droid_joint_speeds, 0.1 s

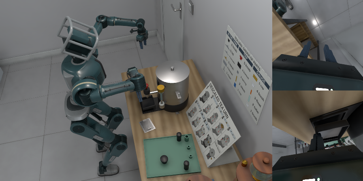R joints 95 3 -118 101 -91 102 8, 367 -94 48, 8 -64 -77, 99 1 10, 2. L joints 108 63 -113 85 98 -83 -21, 490 417 132, 1 0 -100, 65 76 1, 44. Torso joints 335. Base. Camera 287 -1345 1432, 3 70 -71, 98 -16 -11

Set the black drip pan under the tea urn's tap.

[-0.02, -0.05, -0.07, -0.04, -0.10, 0.00, 0.08, 1.00, 0.00, 0.00, 0.00, 0.00, 0.00, 0.00, 0.00, 0.60, 0.000, 0.000, 0.000, 0.00]
